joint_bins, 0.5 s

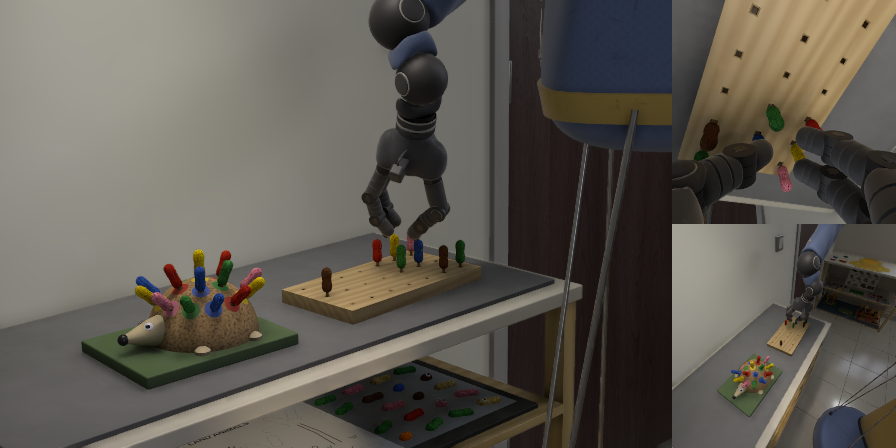R joints 79 76 -119 128 -66 -47 147, 459 -547 908, 20 -32 -92, 96 -10 24, 18, tips 0 -21 177, 15 19 178, -15 19 178. Torso joints 902. Base. Camera 55 1146 1357, 28 -93 -25, -96 -28 -3

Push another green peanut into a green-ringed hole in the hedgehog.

121 122 127 122 133 126 127 29 128 128 128 128 128 128 128 128 128 128 128 128 128
